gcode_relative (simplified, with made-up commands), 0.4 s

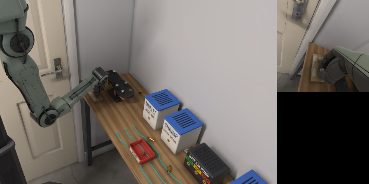R 551 66 38, 0 0 -100, 73 68 0, 9, tips 20 41 148, 31 69 149, 8 71 150, -14 48 76. Base. Camera -297 -788 1014, 66 43 -62, 60 -79 9

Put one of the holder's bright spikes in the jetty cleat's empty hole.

G91 G1 X18.4 Y-16.7 Z60.7 A-0.6 B-2.7 C9.5 S0.0
M100 (thumb) 0.5 2.5 -0.7
M100 (index) -0.5 -1.9 -0.5
M100 (middle) -0.3 -1.5 -0.6
M100 (ring) 0.0 1.1 -3.8
